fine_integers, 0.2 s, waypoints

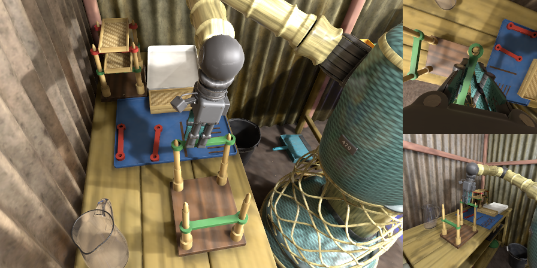R 613 -123 243, 19 -4 -98, -21 -98 0, 16. Camera 792 303 766, -28 -61 -74, -93 38 4
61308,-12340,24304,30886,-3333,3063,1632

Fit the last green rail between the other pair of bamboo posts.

61837,-12655,24329,30901,-3324,2887,0
